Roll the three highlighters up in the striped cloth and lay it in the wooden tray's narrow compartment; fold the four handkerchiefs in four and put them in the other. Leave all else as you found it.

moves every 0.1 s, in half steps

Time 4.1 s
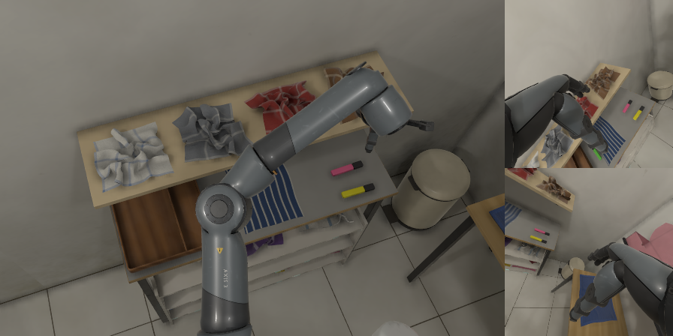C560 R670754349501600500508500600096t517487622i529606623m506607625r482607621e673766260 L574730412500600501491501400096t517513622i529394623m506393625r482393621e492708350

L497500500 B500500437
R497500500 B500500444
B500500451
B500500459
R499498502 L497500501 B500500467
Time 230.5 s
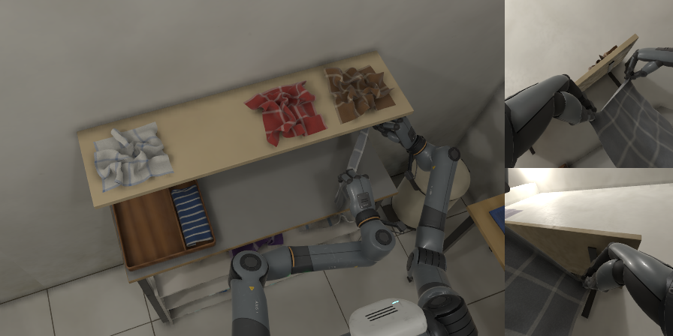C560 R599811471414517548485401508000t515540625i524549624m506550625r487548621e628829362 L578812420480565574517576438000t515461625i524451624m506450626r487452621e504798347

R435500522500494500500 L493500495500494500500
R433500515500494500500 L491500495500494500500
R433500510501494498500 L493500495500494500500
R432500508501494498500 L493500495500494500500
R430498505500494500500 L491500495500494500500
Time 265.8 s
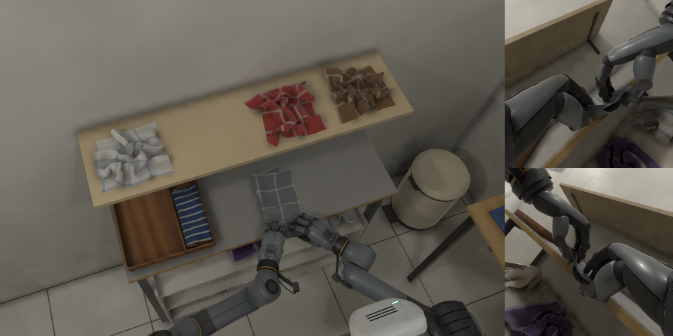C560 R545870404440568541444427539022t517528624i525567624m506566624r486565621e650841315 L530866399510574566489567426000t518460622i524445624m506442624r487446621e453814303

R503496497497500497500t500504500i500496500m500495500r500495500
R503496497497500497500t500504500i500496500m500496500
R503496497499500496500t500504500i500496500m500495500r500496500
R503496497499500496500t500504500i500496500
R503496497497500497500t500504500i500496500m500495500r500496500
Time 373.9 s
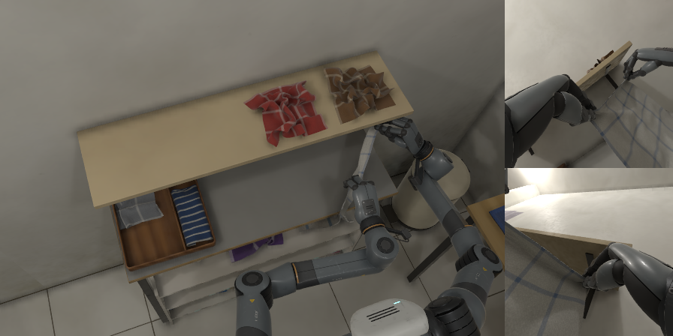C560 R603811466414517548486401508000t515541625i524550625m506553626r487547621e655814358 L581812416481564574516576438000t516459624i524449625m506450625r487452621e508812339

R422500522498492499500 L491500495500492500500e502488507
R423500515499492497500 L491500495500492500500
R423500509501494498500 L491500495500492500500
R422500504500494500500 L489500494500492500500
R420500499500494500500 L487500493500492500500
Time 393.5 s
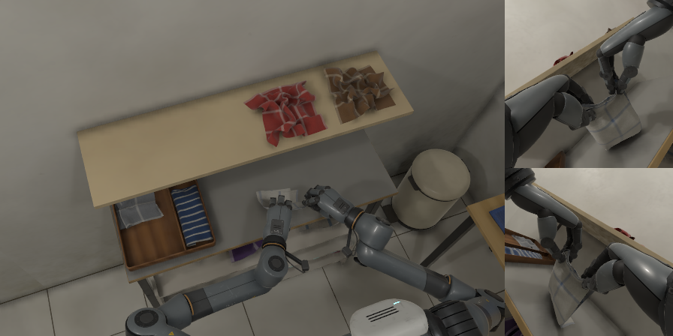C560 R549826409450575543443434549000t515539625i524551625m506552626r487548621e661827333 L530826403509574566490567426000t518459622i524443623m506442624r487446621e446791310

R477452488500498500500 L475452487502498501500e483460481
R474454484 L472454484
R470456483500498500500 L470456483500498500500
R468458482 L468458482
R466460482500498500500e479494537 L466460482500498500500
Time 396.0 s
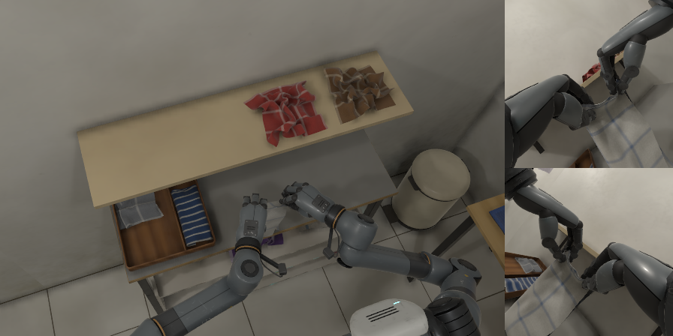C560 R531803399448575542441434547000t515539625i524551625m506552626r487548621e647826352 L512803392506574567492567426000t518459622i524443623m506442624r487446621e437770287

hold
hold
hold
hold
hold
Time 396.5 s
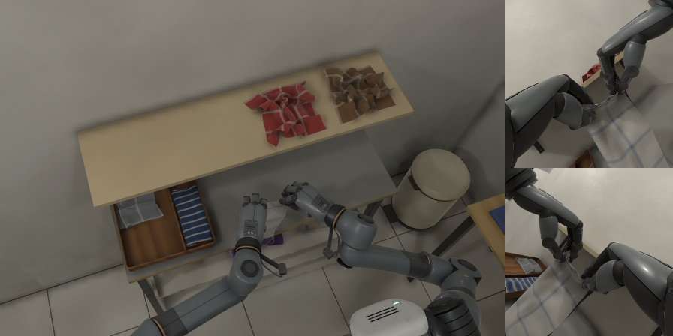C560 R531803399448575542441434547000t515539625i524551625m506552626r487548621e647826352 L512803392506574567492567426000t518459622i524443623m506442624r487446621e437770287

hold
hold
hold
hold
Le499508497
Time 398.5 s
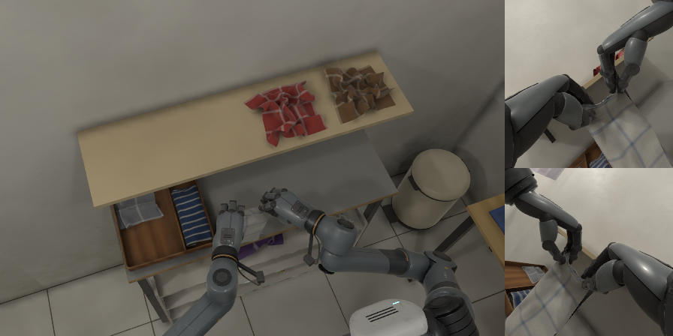C560 R515800393447574540440433544000t515539625i524551625m506552626r487548621e633828359 L496801386505574567495567426000t518459622i524443623m506442624r487446621e438783267

R443490476500496500500 L440494477502496501500e509434439
R442492478500496500500 L440496477e512440441
R445494476500496500500 L442496478500498500500e514466441
R445494476499496502500 L444498478t500496498i500503499m500502499e517488446
R444494478499496502500 L442498478500496500500t500497499e515512444
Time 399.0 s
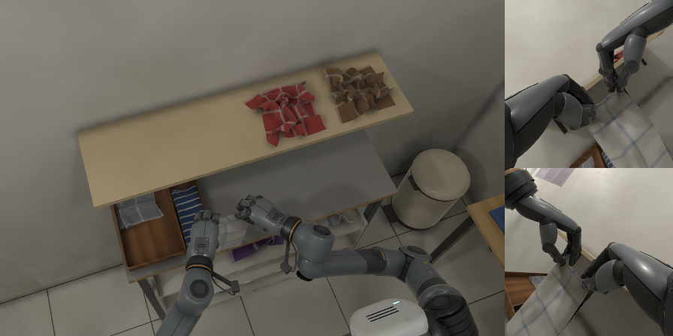C560 R499798386445574538439433542000t515539625i524551625m506552626r487548621e617828362 L481800380504574567496567426000t518459622i524443623m506442624r487446621e441771251

R442500478500496500500 L440500477i500502500
R440498479500496500500e447492511 L438498478500496500500m500501500
R440500479500496500500 L438500478500496500500
R441500479500496500500 L440500479500496500500r500501500
R444498478500496500500 L440500479502496501500i500503499m500502499
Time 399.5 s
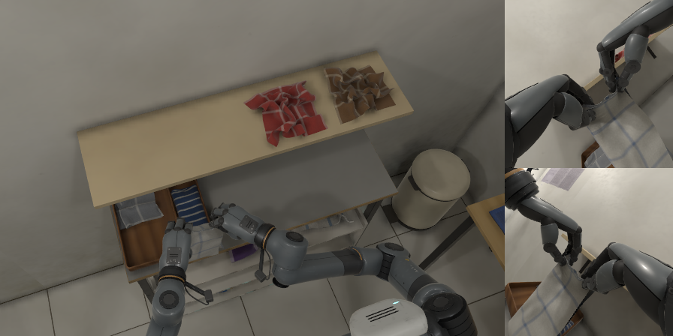C560 R483798381444575536437433540000t515539625i524551625m506552626r487548621e602826364 L464800374502574567498567426000t518459622i524443624m506442624r487446621e446777238

R444500478502496501500e461472516 L442500478503496499500
R442502478502496501500e467452535 L440502479501496498500
R443502480500496500500e468444537 L441502479500496500500
R441502479e463442532 L441502479
R441502479499496502500e461440527 L441502479500496500500
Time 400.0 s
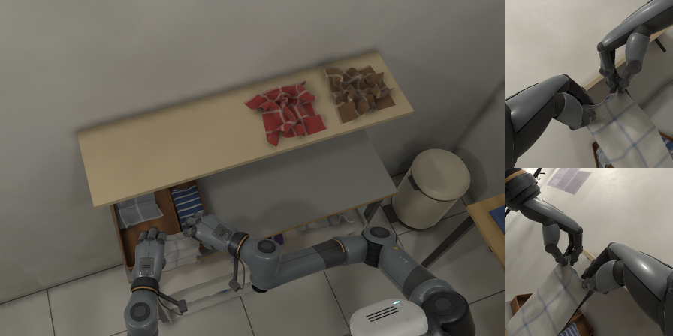C560 R466798375443574535436433538000t515539625i524551625m506552626r487548621e591814370 L448801368500574567501567426000t518460622i524444624m506443624r487447621e451781231

R441502479e457454513 L440502479500496500500
R443504480500496500500 L441504479
R447514481 L445514481500498500500
R455528484 L453528483
R470534489 L467534491
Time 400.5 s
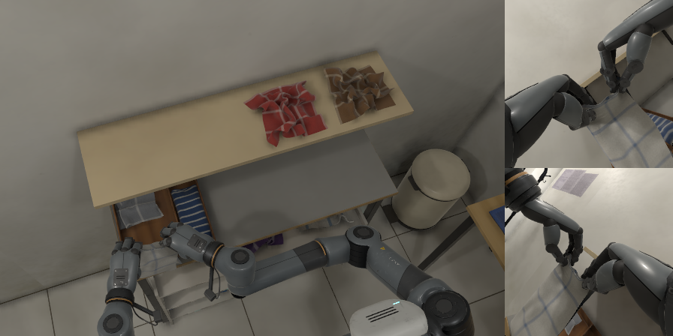C560 R452803370442574534435433536000t515539625i524551625m506552626r487548621e580808369 L433805363499574567502567426000t518460622i524444624m506443624r487447621e453784228

R486532497 L484532497
R497522501 L496522501t500496499
hold
hold
hold
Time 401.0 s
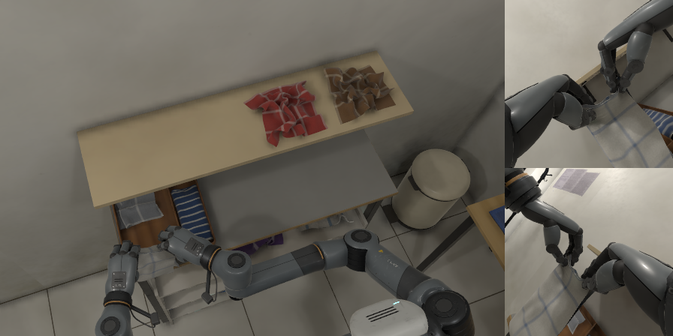C560 R450807370442574534436433536000t515539625i524551625m506552626r487548621e579810367 L432809363499574567502567426000t518459622i524444624m506443624r487447621e453788229

R500500500
Lt500494498i500504499m500502500
Lt500496499i500503499
Lr500501500
hold
hold
Lm500502499
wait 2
R503510499 L501510496
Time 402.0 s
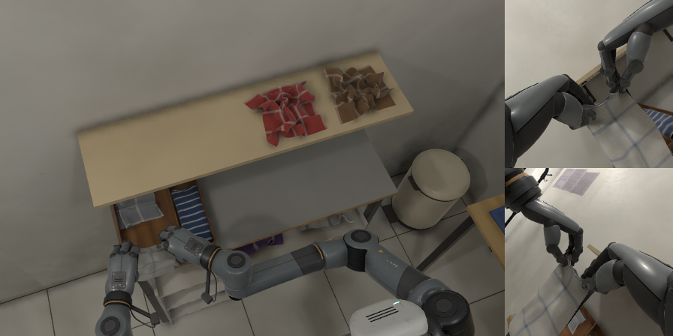C560 R450807370442574533436433537000t515539625i524551625m506552626r487548621e579810367 L432809363499574567502567426000t518460622i524444624m506443624r487448621e453788229

R503522497e506506500 L503522497
R503534497498500499500e507510498 L503534497
R503544497e509516493 L501544496
R503548499 L501548498499500502500
R502548501 L502548501t500494498i500504499
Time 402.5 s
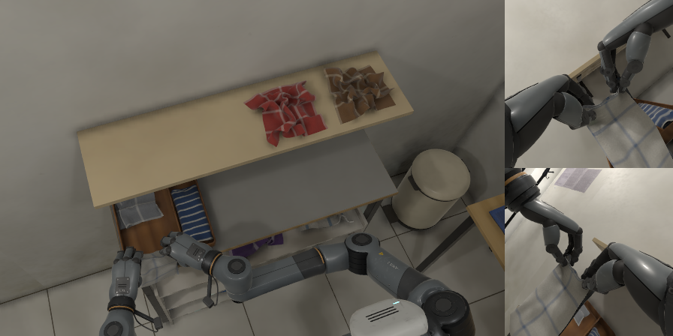C560 R451816369442574533435433537000t515539625i524551625m506552626r487548621e581814365 L432819362498574567502567426000t518460622i524444624m506443624r487448621e456796229

R499546510 L499546510t500492498i500505499m500503499
R495542520 L495542520t500494498i500504499m500502499
R492538529 L493538527m500503499r500501500
R488534534 L491534531t500495498
R487530536e496496501 L491528533
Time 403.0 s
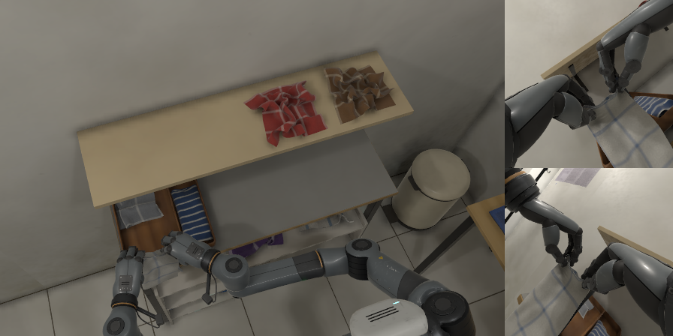C560 R449828375442575533435433537000t515539625i524551625m506552626r487548621e581817363 L431830368498574567502567426000t518459622i524444624m506444624r487448621e455805235

R489526537 L488524534
R488524540 L487522536
R486522540 L489520538
R485520542 L488516540
R485516543 L486514540
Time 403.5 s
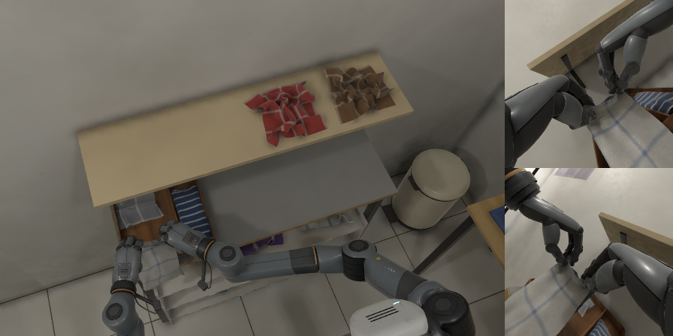C560 R445834386442575533435433537000t515539625i524551625m506552626r487548621e578816362 L427836378498574567502567426000t517459622i524444624m506444624r487449621e452810245

R487516544e483480505 L486512540t500494498i500505499
R487512542e481472510 L486508540i500504499
R487506536e483476507 L488504534
R491504525e486482504 L492502523
R496502511 L496500511
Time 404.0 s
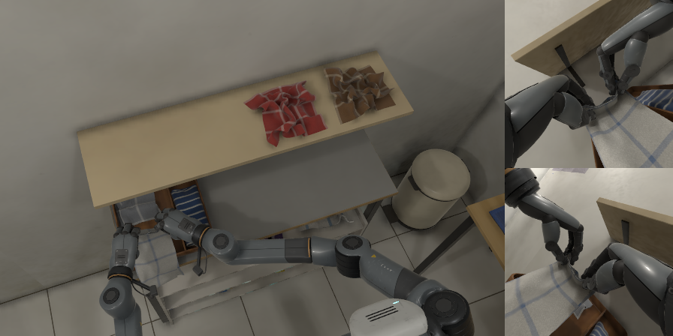C560 R442837396442574533435433537000t515539625i524551625m506552626r487548621e574811363 L424839388498574567502567426000t517459622i524444624m506444624r487449621e449812255

R501498504
hold
hold
R500500500
hold
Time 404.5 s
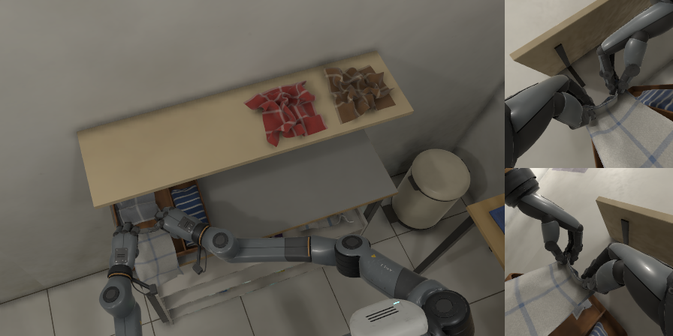C560 R442837397442574533435433537000t515539625i524551625m506552626r487548621e573810363 L424839388498574567502567426000t517459622i524444624m506444624r487449621e449812255

L500498500500502500500
hold
R500496500 L500494500
R499488502501500503500e502492507 L499488502502500501500
R500478506502500505500e502484513 L498480506506500500500
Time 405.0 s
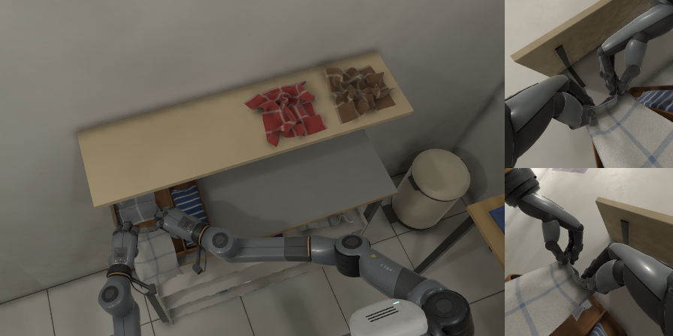C560 R441836397441574533436433537000t515539625i524551625m506552626r487548621e573809363 L424837388498574567501567426000t517459622i524444624m506444624r487449621e449811256

R499470508504500506500e502484513 L499470510509500499500
R498468506504500506500e501488509 L497470509506500500500
R498474506504500506500 L497476508506502500500
R501484504 L499484504
L499494502
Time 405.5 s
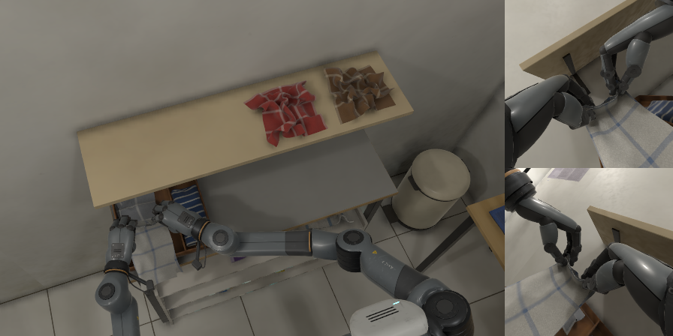C560 R441829399438570536439428535000t515539625i524551625m506552626r487548621e574807366 L423831390499570572501572430000t517459622i524444624m506444624r487449621e449812257

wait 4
R500498500
R498498499
hold
hold
hold
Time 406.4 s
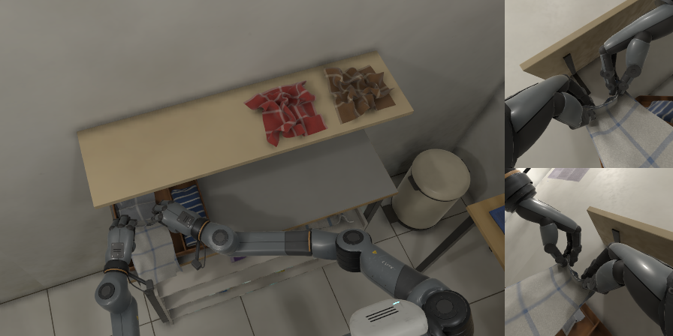C560 R441829398438570536439428535000t515539625i524551625m506552626r487548621e573807365 L423831391499570572501572430000t517459622i524444624m506444624r487449621e449812257

hold
B504500500
B515500500
B529500500
B542500500
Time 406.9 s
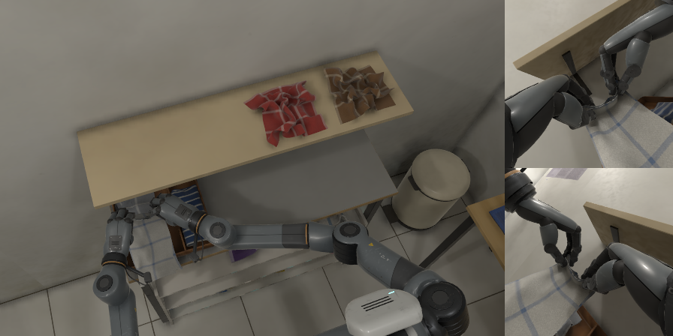C560 R438828406438570536439428534000t515539625i524551625m506552626r487548621e571807371 L420830398499569572501572431000t517459622i524444624m506444624r487449621e447812263

B552500500
B557500500
B555500500
B550500500
B541500500
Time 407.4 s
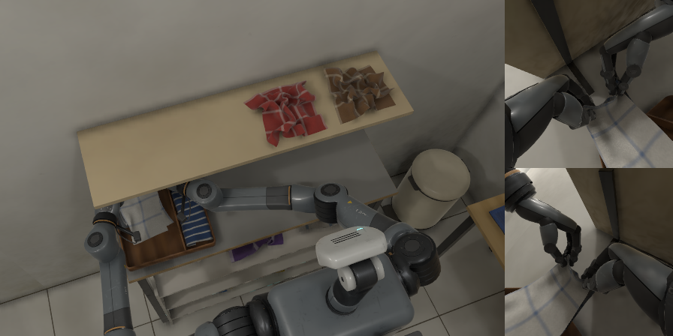C560 R428829435438570535439429535000t515539625i524551625m506552626r487548621e562807399 L410831427499570572501572430000t517459622i524444624m506444624r487449621e437812290

B529500501
B513500501
hold
hold
hold
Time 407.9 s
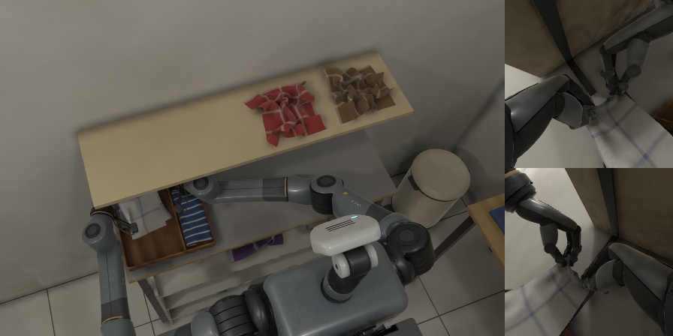C560 R426828438438570536439428534000t515539625i524551625m506552626r487548621e559807406 L409830430499570572501572430000t517459622i524444624m506444624r487449621e435812297

hold
hold
hold
hold
hold
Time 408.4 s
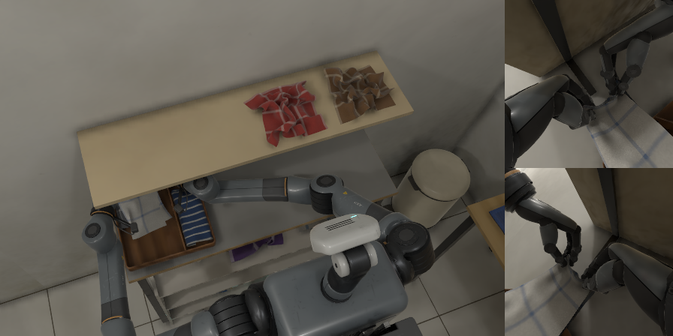C560 R426829439438570535439428534000t515539625i524551625m506552626r487548621e559807406 L409831431499570572501572430000t517459622i524444624m506444624r487449621e435812297

hold
R499498504 L499498504
R497496508 L497494508
R497494509 L495492513
R495492513 L494492517
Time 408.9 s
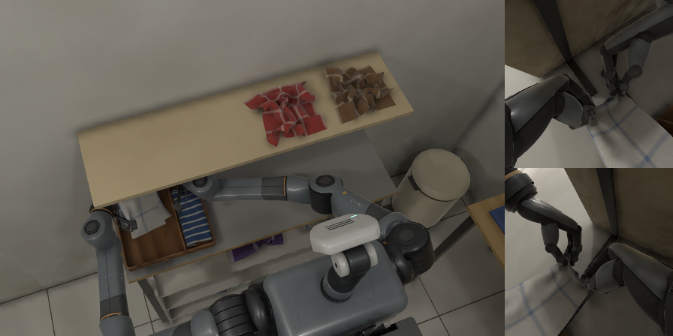C560 R426828440438570535439428534000t515539625i524551625m506552626r487548621e558806406 L408830433499570572501572430000t517459622i524444624m506444624r487449621e434811299

R495492515 L493490519500498500500
R495492515e492484504 L492490516
R496494511e496482505 L495492513
R499496508e496486505 L497494509
R501498504e499492504 L498496506
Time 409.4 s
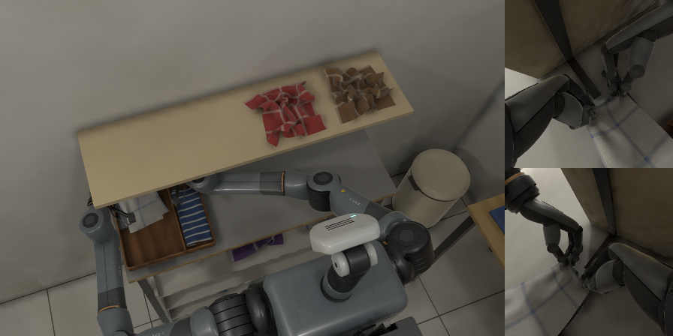C560 R424826444438570535439428534000t515539625i524551625m506552626r487548621e557803406 L406828437498570572502572430000t517459622i524444624m506444624r487449621e432810303

R501498503
hold
hold
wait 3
R498500506 L497498508
R496504511e491494497 L495502513
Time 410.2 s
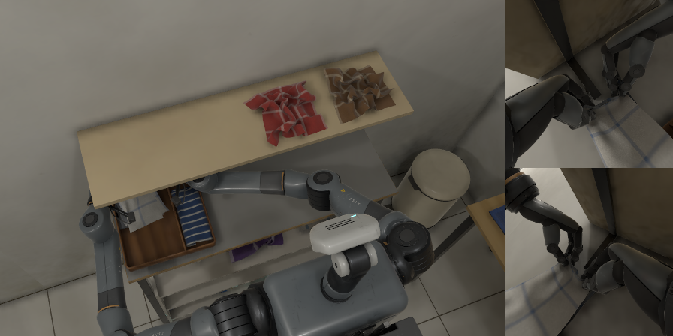C560 R424826444438570536439428534000t515539625i524551625m506552626r487548621e556802406 L406828437498570572502572430000t517459622i524444624m506444624r487449621e432810304

R497516509e491492497 L497514509
R499530504e493494495 L499526504
R501536498e493496495 L500534500499500502500
R503534497e492496497 L503536499
R503534497e491494497 L503536497498500499500
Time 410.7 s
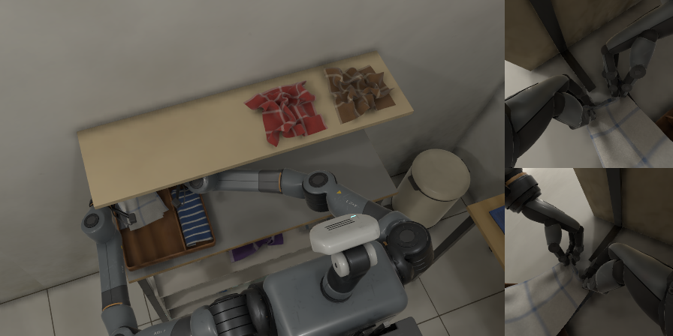C560 R424833445438570536440428534000t515539625i524551625m506552626r487548621e554801405 L406835439498570572501572430000t517459622i524444624m506444624r487449621e434815306

R501536496499500497500e490496492 L501534496
R502534494e490498492 L502534494498500499500
R503532492499500497500e493496495 L503534492497500501500
R504530489e495498496 L504532489497500501500
R506530483499500497500e501506498 L505528485
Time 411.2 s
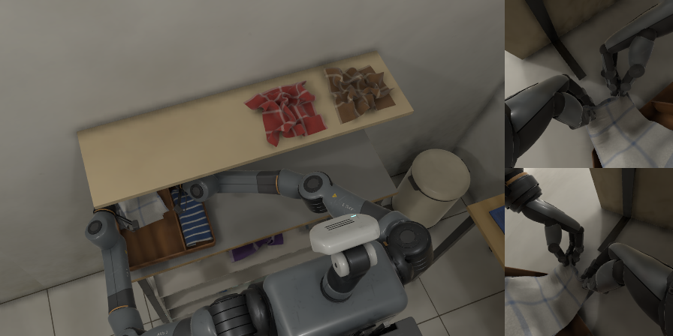C560 R424843443439571535439429535000t515539625i524551625m506552626r487548621e552800404 L406844437498571570501570429000t517459622i524444624m506444624r487449621e437819306

R509526475e508510501 L507524479498500499500
R512520472499500497500 L511520474
R513512470 L512512472498500499500
R513510469499500497500 L511510470
R513510469 L511508468497500501500
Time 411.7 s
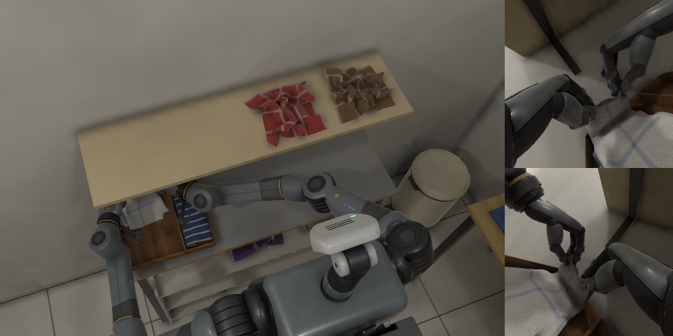C560 R427848436440572534437431536000t515539625i524551625m506552626r487548621e555803405 L409849430498572569502569428000t517459622i524444624m506444624r487449621e440821300

R513510469 L511510468i500504498
R511510468498500499500 L511510468498500499500t501491497i500506498m500503499
R511512468499500497500 L513512470t501490496m500504498
R511512470 L511514470498500499500t501488495i499508497
R510512472 L511514470t501494498i500504498m500503499
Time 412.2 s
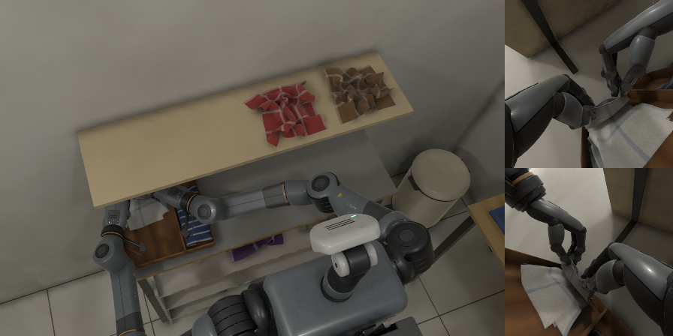C560 R430851427441573534436432536000t515539625i524551625m506552626r487548621e558805406 L412852421498574568502568426000t517459622i524445624m506444624r487449621e443821291

R509510475498500499500 L509512475m500502499
R506508483 L506508483498500499500
R503504492 L503504492i500504499
L501502498
hold
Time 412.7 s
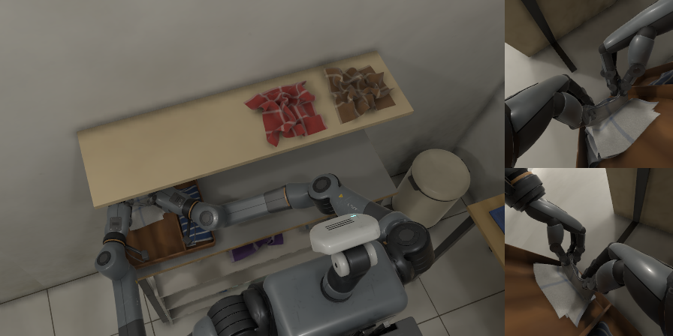C560 R432853423441574533436433537000t515539625i524551625m506552626r487548621e560807406 L413854417498574567502567426000t517459622i524444624m506444624r487449621e445821288

hold
R503502497 L501502496
R505506493501500498500 L503506492
R504510489 L506508489
R505512485 L507510487
R508514484 L505514487
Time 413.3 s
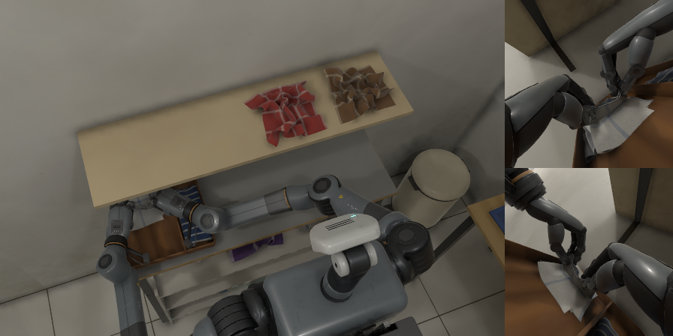C560 R433855421442574534436433537000t515539625i524551625m506552626r487548621e560808406 L414856415498574567502567426000t517459622i524444624m506444624r487449621e446822286

R507516486 L505514487501502503500
R505516487 L505514487
R505516487 L505514487500500500500
R505516487 L505514487
R505516487501498498500 L504514489
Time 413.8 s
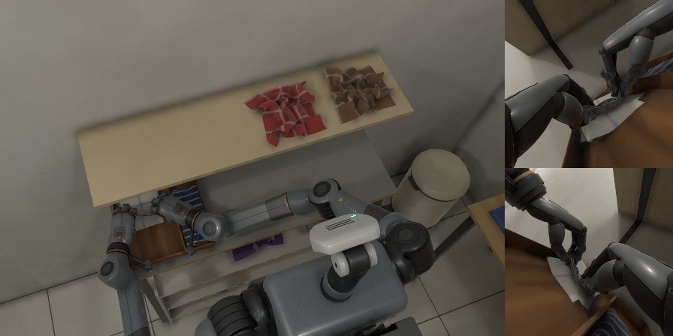C560 R434860417442574534436433537000t515539625i524551625m506552626r487548621e560811404 L416860411498574567501567426000t517459622i524444624m506444624r487449621e449824284

R505514491 L503512492
R505510493 L502510494
hold
R501502498
hold
